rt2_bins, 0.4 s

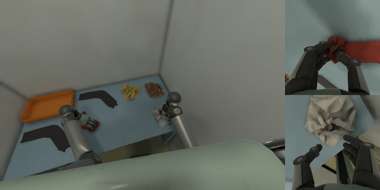R 424 -234 905, 1 1 -100, -57 -82 -1, 57, tips 0 -38 145, 23 37 147, 0 37 147, -23 37 147. L 455 333 837, -9 -27 -96, 30 91 -29, 3, tips 0 8 143, 23 -7 145, 0 -13 147, -23 -6 145. Base. Head -9 54. Camera 126 -11 1625, 57 -9 -81, -15 -99 0

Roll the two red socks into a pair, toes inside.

0 128 128 128 128 128 128 139 128 128 128 128 128 128 128 128 128 128 128 128 129 130 124 123 130 131 255 128 127 127 128 128 128 128 128 128 128 129 128 128 128 128 128 128
